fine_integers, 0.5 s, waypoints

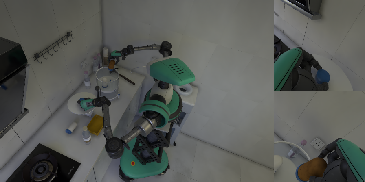R 495 -284 391, 25 -2 -97, 97 5 25, 26, tips 15 19 124, 15 74 125, 7 45 62, -10 43 56, -22 42 51. L 543 167 345, 63 -52 -58, -63 -77 -1, 18, tips 15 -24 124, 15 -69 125, 6 -45 63, -10 -43 56, -22 -42 51. Base. Camera 19 872 1366, 13 -67 -73, -95 -29 11
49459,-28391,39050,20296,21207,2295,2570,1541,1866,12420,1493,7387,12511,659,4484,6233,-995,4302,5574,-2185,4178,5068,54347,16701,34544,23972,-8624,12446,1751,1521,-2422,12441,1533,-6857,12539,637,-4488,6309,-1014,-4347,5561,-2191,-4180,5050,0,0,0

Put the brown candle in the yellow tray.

49482,-28441,39304,22149,19323,2560,1086,2009,6199,10724,2179,3139,10635,659,4545,6177,-1007,4304,5522,-2171,4207,5044,54339,16724,34573,23966,-8623,12452,233,1688,-4211,11951,1686,-5164,12024,638,-4494,6307,-1026,-4375,5540,-2133,-4135,5083,4,-8,-1
